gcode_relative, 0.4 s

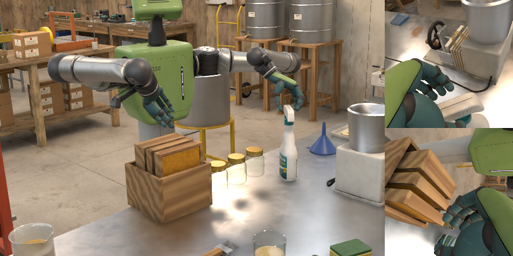R 543 -254 1177, 21 54 -81, -97 19 -13, 33, tips 15 23 124, 21 71 126, 4 71 126, -12 72 122, -28 74 109. L 486 285 1119, 32 -19 -93, -51 -86 0, 47, tips 15 -15 125, 21 -76 125, 4 -78 125, -13 -77 122, -28 -79 110. Camera 1857 -992 1626, -81 51 -30, 54 84 -4

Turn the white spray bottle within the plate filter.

T1 G91 G1 X0.0 Y0.0 Z0.0 A0.0 B0.0 C0.0 S33.4
T2 G91 G1 X3.3 Y-1.6 Z-7.4 A0.0 B0.0 C0.0 S43.3
T2 M100 (thumb) -0.2 4.9 0.6
T2 M100 (index) 0.0 -2.9 0.5
